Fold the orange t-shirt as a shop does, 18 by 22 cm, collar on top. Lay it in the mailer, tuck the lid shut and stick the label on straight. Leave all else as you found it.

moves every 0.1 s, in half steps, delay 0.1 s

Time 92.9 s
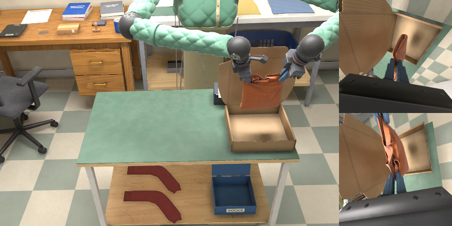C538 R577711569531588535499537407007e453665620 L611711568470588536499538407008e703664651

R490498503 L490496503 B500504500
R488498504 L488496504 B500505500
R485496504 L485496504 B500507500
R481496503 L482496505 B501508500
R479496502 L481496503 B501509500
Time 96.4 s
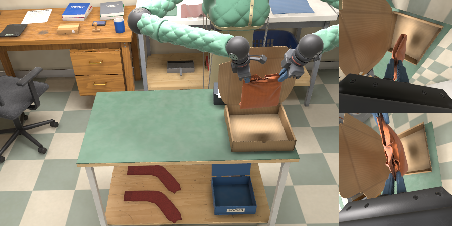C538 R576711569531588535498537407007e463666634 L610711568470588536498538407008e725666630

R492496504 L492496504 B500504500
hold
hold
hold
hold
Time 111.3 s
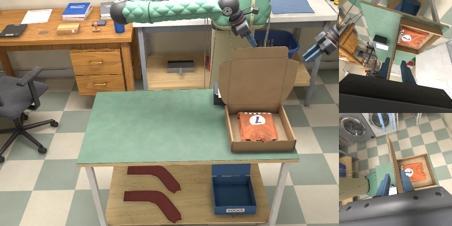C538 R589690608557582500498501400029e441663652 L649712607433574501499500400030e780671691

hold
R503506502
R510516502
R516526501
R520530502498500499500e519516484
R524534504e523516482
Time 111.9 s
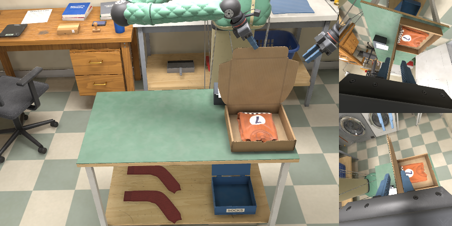C538 R592694608557582500498501400029e443665650 L649712607433574501499500400030e780671691

R524534504
R518528503
R512518501
R505508503 L498496503
hold
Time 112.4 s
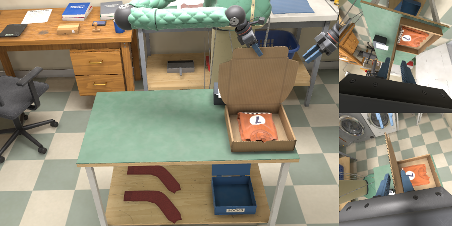C538 R597702608558582499498500400029e446669648 L649712607433574501499500400030e780670691

R498496503
hold
hold
hold
R499498502499500502470
hold
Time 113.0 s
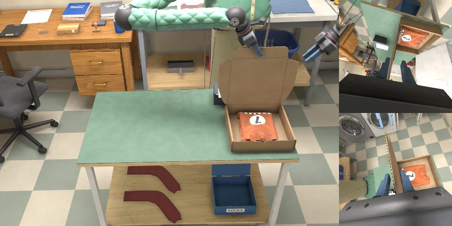C538 R597702608557582499498500400029e446668647 L649712607433574501499500400030e780670691

hold
hold
hold
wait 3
R496496502503500500500
R497496500508500499500
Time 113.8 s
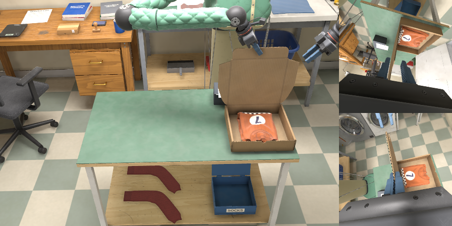C538 R597702608557582500499501400002e447668647 L649712607433574501499500400030e780670691

R497498500513500499500
R498498499517500500500
R498498499523500499500
R498498499528500498500
R497498498533500499500
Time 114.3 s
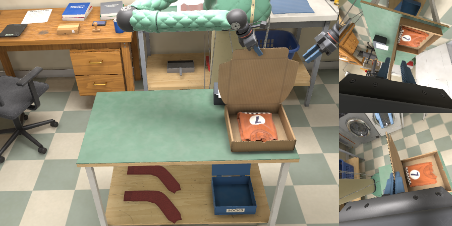C538 R597702607557581514499518402002e449670646 L649712607433574501499500400030e780670691

R500498497536500498500
R500500497538500498500
R498500496540500499500e528524481
R498500496540500499500
R497500498540500499500
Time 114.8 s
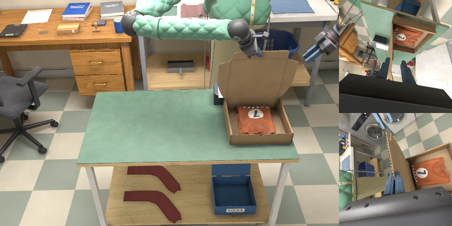C538 R597703605557572540499549413002e454675642 L649712607433574501499500400030e780671691

R498502499540500499500
R498502499540500499500
R498502499541500497500
R497502498540500499500e530528485
R498502499536500498500
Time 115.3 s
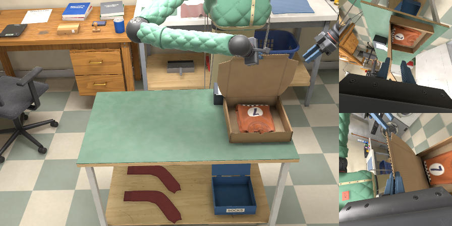C538 R597704604558553562499576435002e460682639 L649712607433574501499500400030e780671691

R500502500531500497500
R499502502527500499500
R497500500523500499500
R496498502517500500500
R498498503513502499500
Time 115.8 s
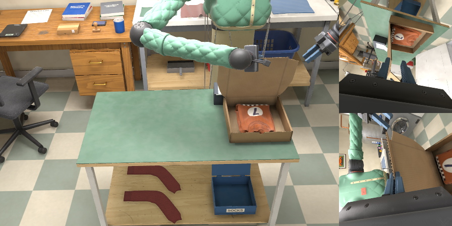C538 R597705603558539572500588453002e463686638 L649712607433574501499500400030e780671691

hold
R498498503504500498500
hold
R499496502503500500500
hold
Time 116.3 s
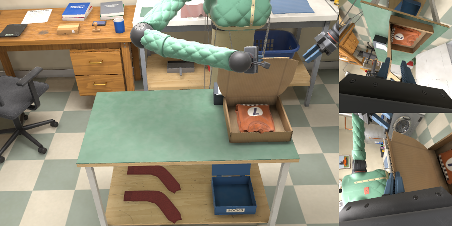C538 R597705603558537573500589455002e463687638 L649712607433574501499500400030e780671691

L497498500500500500506
L499500494501498498500
L502502487503496495500
L503506475506492492500
L504512466507488490500
